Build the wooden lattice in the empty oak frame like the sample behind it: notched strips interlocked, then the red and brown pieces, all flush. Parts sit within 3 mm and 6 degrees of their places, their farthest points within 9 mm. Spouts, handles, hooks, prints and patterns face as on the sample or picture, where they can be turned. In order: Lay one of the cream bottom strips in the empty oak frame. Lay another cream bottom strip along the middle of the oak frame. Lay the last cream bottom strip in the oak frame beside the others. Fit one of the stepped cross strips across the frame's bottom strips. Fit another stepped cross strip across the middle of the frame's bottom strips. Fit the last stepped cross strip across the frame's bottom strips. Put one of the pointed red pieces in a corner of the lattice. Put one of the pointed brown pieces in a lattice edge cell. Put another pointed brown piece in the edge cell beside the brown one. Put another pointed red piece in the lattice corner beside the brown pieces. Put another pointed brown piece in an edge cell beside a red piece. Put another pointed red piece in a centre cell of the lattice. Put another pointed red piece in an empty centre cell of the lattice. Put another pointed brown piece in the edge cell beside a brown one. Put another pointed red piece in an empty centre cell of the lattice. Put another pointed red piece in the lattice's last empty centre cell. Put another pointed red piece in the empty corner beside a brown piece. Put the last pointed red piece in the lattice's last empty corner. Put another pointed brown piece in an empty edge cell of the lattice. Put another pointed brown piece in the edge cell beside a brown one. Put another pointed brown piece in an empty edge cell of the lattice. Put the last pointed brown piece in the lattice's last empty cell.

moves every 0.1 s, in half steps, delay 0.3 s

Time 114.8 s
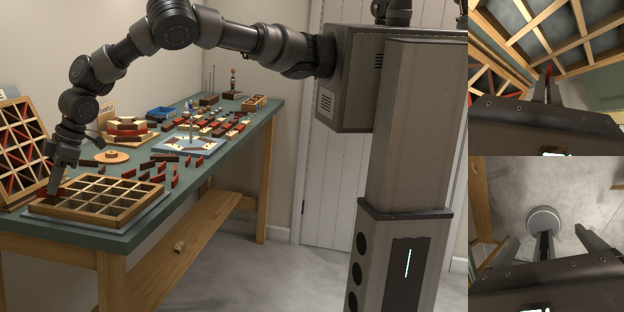C518 R625557661500600500599500517110e687473664 L395618517470594484546500411006e467515521

hold
hold
hold
hold
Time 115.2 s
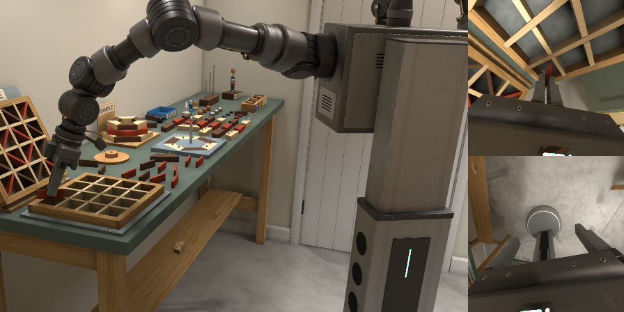C518 R625557661500600500599500517110e687473664 L395618517470594484546500411006e467516521

hold
hold
L500498500
hold
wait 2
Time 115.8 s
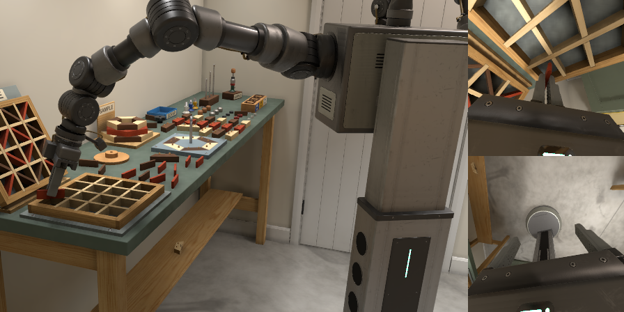C518 R625557661500600500599500517110e687473664 L395618517470594484546500411006e467516521

L503502501
L503508501502500499500
L503510501
L504508502
L507506503502500499500
L504508502504500495500
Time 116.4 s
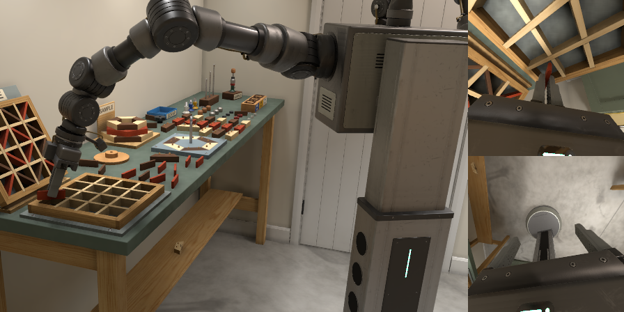C518 R625557661500600500599500517110e687473664 L396619517470594485546500411006e467516521

L501510502505500492500
L500512500503500491500
L500512500503500493500e492518505
L500512500502500496500e498520497
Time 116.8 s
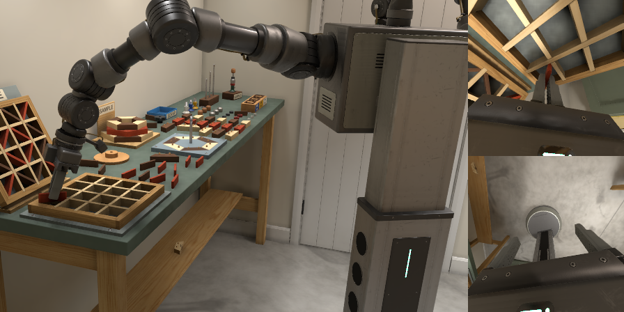C518 R626557661500600500599500517110e687473664 L396621518472595486547501411006e466517521

L500512500501500497500e500520496
L500512500501500497500
L500512500
L500512500
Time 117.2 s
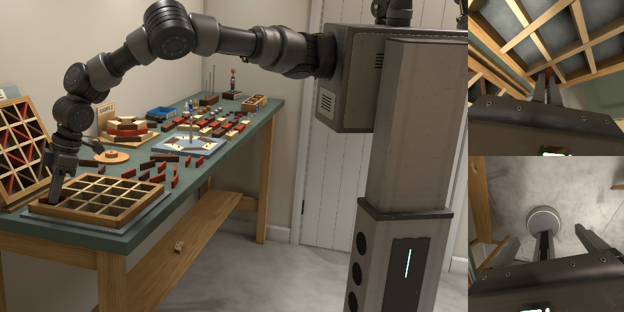C518 R625557661500600500599500517110e687473664 L396623518476596488547501412006e465520522

L500510500
hold
hold
hold
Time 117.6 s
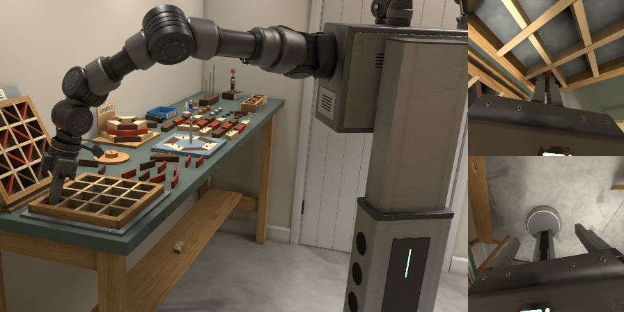C518 R625557661500600500599500517110e687473664 L396626518477597488547500412006e464523522

L498502501
hold
hold
hold
L500500500
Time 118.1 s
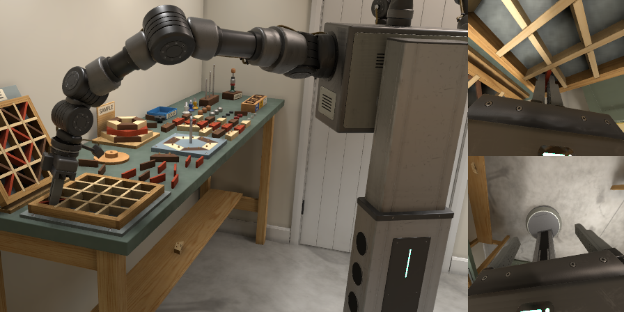C518 R626557661500600500599500517110e687473664 L396626518477597488547501412006e464523522

hold
hold
hold
hold
L500500500500500500510
L500500500500500500509
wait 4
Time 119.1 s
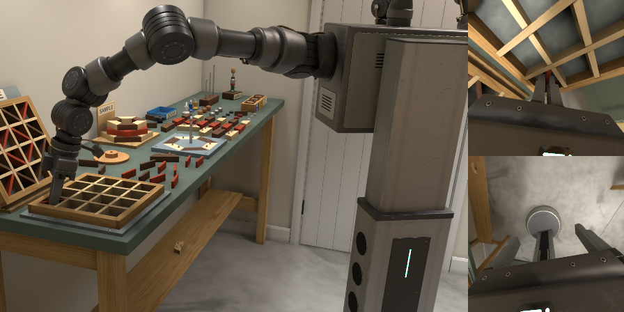C518 R625557661500600500599500517110e687473664 L396626518477597488547500412007e464523522

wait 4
L504488502
L510464505
L517450515499508498500
L517454534498526497500
L516472558497548492500
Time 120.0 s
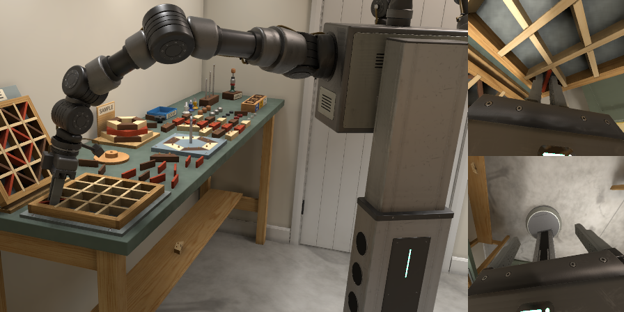C518 R625557661500600500599500517110e687473664 L396624518477597488547500412015e464523522

L513488580496568491500
L513498594493578490503
L512502597493582490500
L515502597493582490500
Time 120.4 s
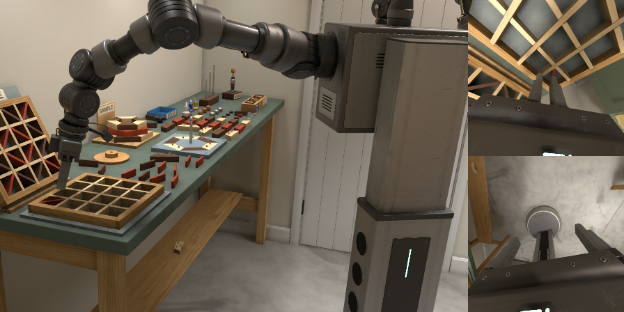C518 R626557661500600500599500517110e687473664 L400616526478597492525498403015e467515521

L516500595493582490500
L517500596493584490500
L516500595492584488500
L517500596492584488500
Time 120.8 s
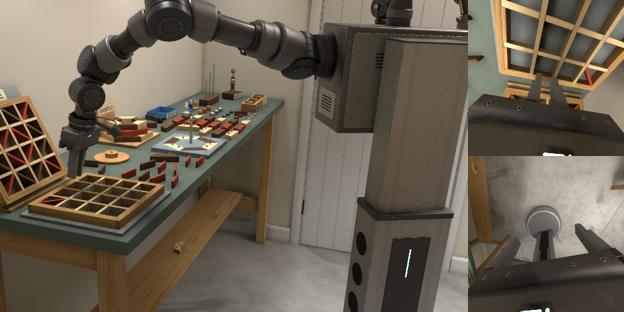C518 R625557661500600500599500517110e687473664 L402616546482598499468493406018e463511529

L516500595493582490500
L515500590495582489500
L514500581495582489500
L511504569493574490500
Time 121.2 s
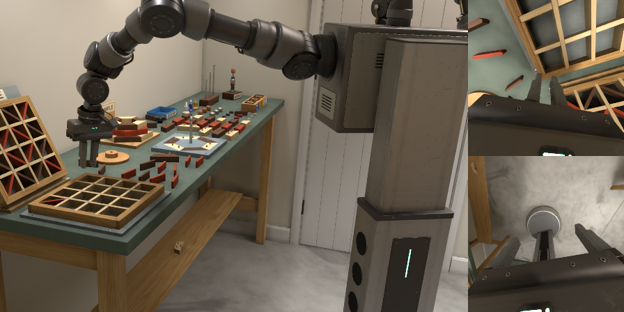C518 R625557661500600500599500517110e687473664 L405616566491600502420494440018e459510539

L510508556496554493500
L507514541498532497500
L505518526499514498500
L503518512
